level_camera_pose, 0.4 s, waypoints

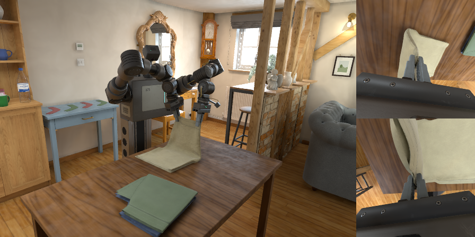R 11 393 1346, 26 96 6, -64 22 -74, 7. L 126 393 1254, -16 98 -8, -65 -16 -74, 7. Base. Camera 612, 1 28 96, 100 -3 0
R503598586526596506436522426007 L531598563484598492435484426007 B500500500

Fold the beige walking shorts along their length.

R498597581527596508436524427005 L527597558486599494435486425004
